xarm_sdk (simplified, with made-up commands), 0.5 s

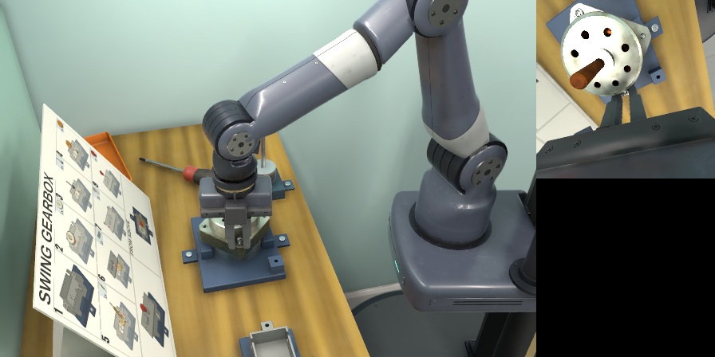R 478 184 84, -1 -1 -100, -100 -3 1, 14. Base. Camera 417 885 791, 1 -77 -63, -100 0 -1
arm.set_servo_cartesian([477.7, 183.8, 84.1, 179.7, -0.3, -88.2])
arm.set_gripper_position(105)
base.move(0.0, 0.0, 0.0)

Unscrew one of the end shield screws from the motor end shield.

arm.set_servo_cartesian([475.3, 183.7, 83.7, 179.6, -0.3, -72.7])
arm.set_gripper_position(51)
base.move(-0.1, 0.1, 0.0)
